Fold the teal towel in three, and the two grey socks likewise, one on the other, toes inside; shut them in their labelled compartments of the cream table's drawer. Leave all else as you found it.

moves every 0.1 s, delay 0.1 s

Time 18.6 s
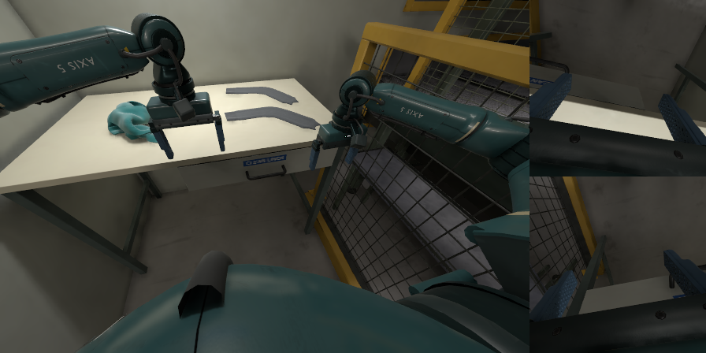C546 R551589350501600500403501476110e610543304 L460566336500600500403500475110e404520286 E486546

hold
R500498500 L500498500
R500493500e500492500 L500493500e500493500
R500485500e500484500 L500485500e500484500
R500478500e500479500 L500478500e500478500
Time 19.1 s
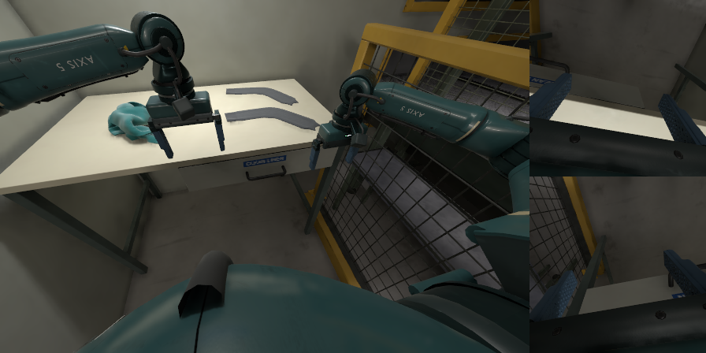C546 R551589350501600500403501476110e610544304 L460565336500600500403500475110e404521286 E486546

R500474500e500478500 L500474500e500476500
R500473500e500476500 L500473500e501476500
R500476500e500478500 L500476500e500478500
R500479500e500479500 L500479500e500479500
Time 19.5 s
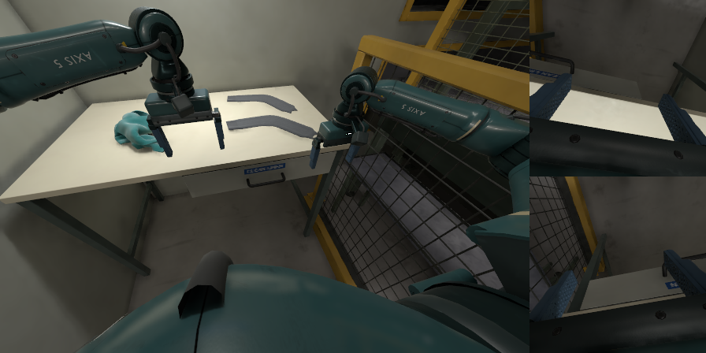C546 R551587350501600500403501476110e610544304 L460564336500600500403500475110e405520286 E486546

R500479500e500479500 L500479500e500478500
R500479500e500478500 L500478500e500478500
R500479500e500478500 L500479500e500478500
R500479500e500478500 L500479500e500479500
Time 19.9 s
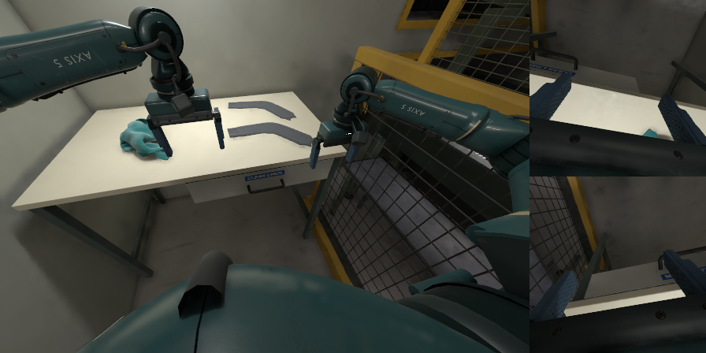C546 R551587350501600500403501476110e610544304 L460564336500600500403500475110e405520286 E486546

R500480500e500479500 L500480500e500480500
R500484500e500481500 L500483500e499482500
R500490500e500486499 L500491500e499487500
hold
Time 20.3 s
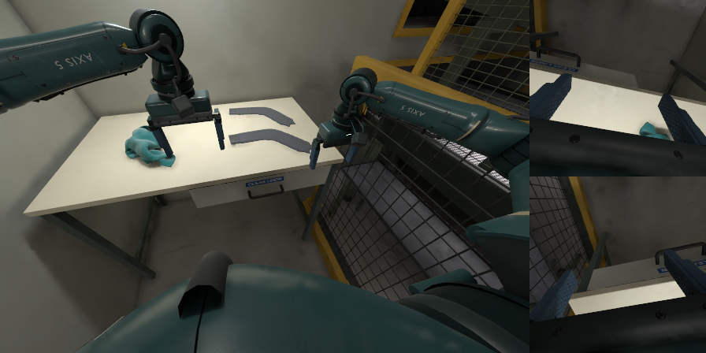C546 R551588350501600500403501476110e610544304 L460565336500600500403500475110e405520286 E486546

hold
hold
hold
hold
E508493
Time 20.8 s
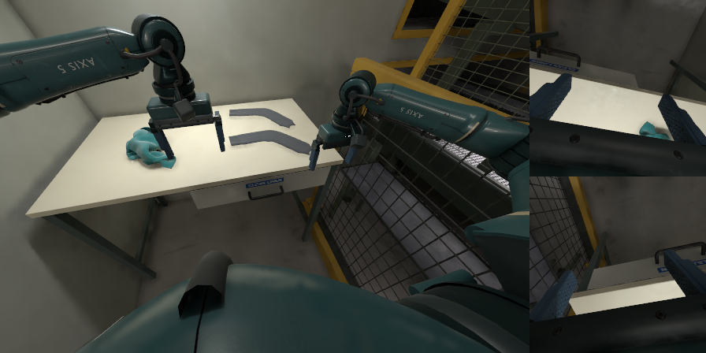C546 R551589350501600500403501476110e610543304 L460566336500600500403500475110e404520286 E486546

E528476
E550457
R500500500 E558450
E545461
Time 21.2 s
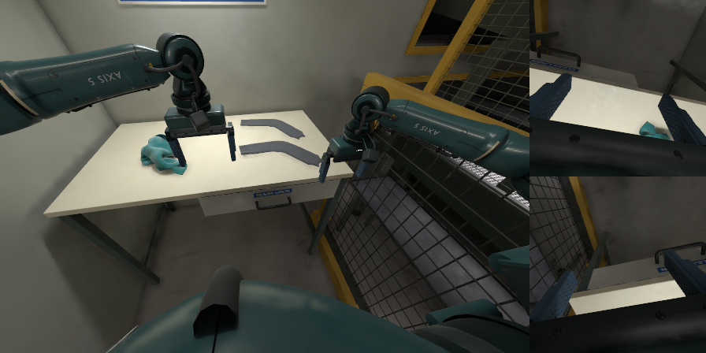C541 R561590344501600500401501485110e616545293 L469567338500600500401500484110e410521293 E491542

hold
hold
hold
hold
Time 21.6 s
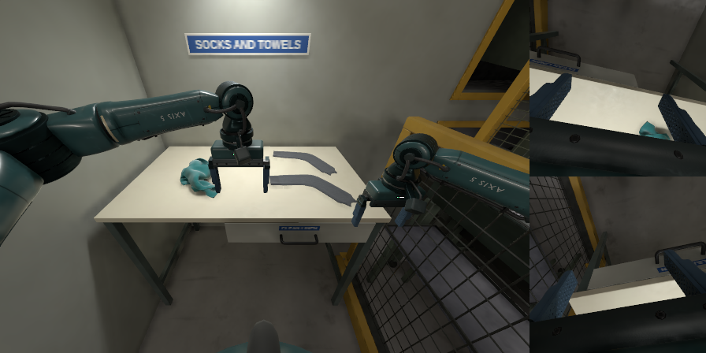C533 R578593332501600500400501500110e624547274 L486570340500600500400500499110e420524305 E500534

hold
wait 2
B505501500
B514503500
B526506500
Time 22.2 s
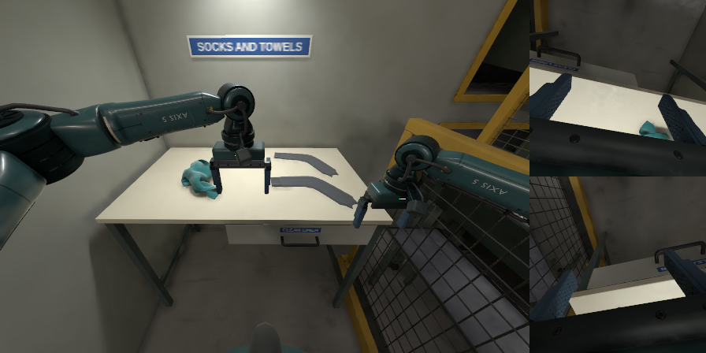C533 R578593332501600500400501500110e625548273 L486570340500600500400500499110e421524305 E500534

B537509500
B546512499
B553513499
B559514499
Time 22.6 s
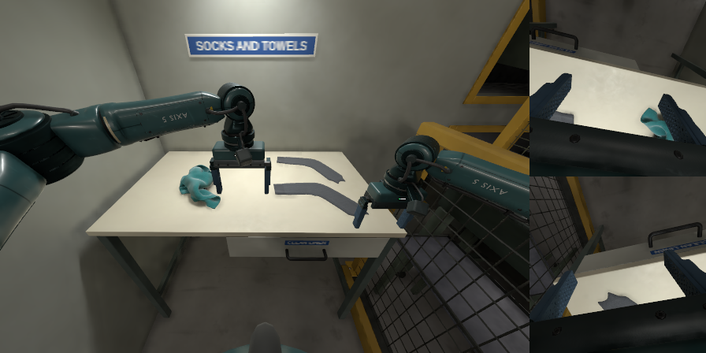C533 R578593332501600500400501500110e625548271 L486570340500600500400500499110e421524303 E500534

B563515500
B565516500
R500500500 B566516500
B564516499
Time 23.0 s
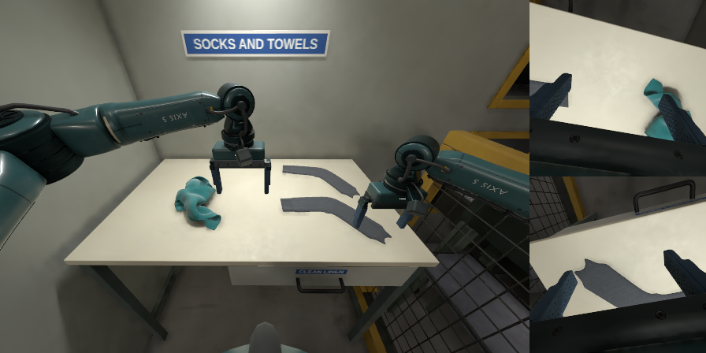C533 R578593332501600500400501500110e626547270 L486570340500600500400500499110e422524302 E500534

B560515499
B554513499
B547511500
B538509500
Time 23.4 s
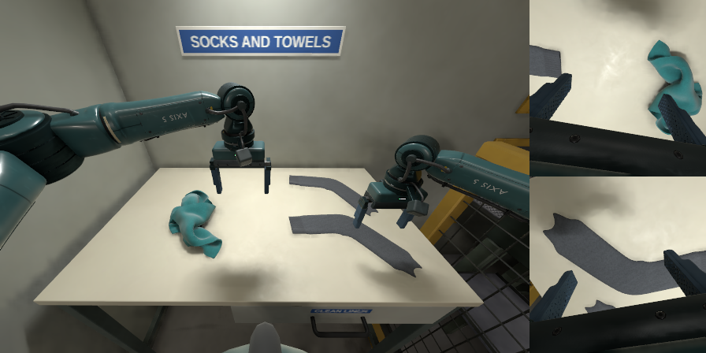C533 R579593332501600500400501500110e625547270 L486570340500600500400500499110e421524303 E500534

B528507500
B517504500
hold
hold
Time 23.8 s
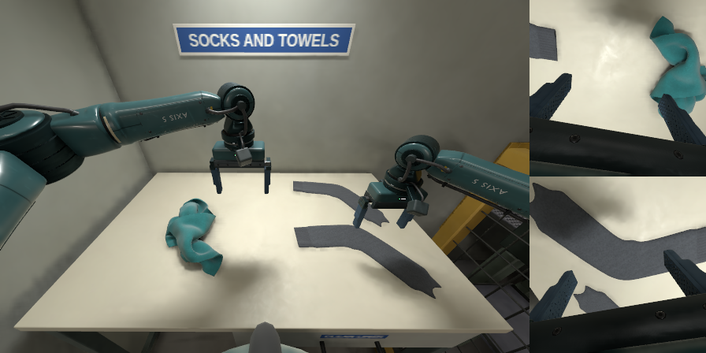C533 R579593332501600499400501500110e625547272 L486570340500600500400500499110e421524305 E500534

hold
hold
hold
R486500498501513499495 L493503500502497498495
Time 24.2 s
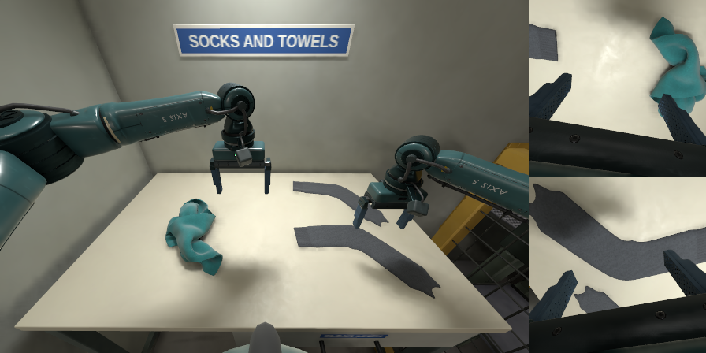C533 R578593332501600500400501500110e625547273 L486570340500600500400500499110e421524305 E500534

R472500496502528499488 L485505499504493495488
R458501495503540498500 L476507500505491493500
R453501495504547498493 L473508500506489493491
R450501494504550498500 L473508500506488492500
